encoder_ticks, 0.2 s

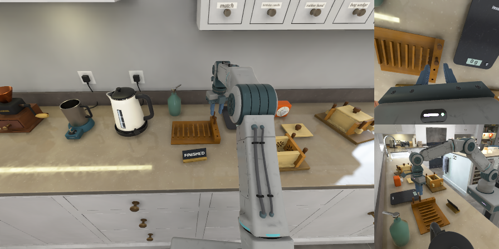R joints -5 44 0 61 0 75 -16, 697 56 120, 0 0 -100, 36 -93 0, 34. Torso joints 523. Base. Camera 8 156 622, 75 6 -65, 7 -100 0
1992,2551,2051,2743,2045,2900,1869,34,523,0,0,2048

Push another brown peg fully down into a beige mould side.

1992,2556,2051,2754,2045,2884,1869,34,523,0,0,2048
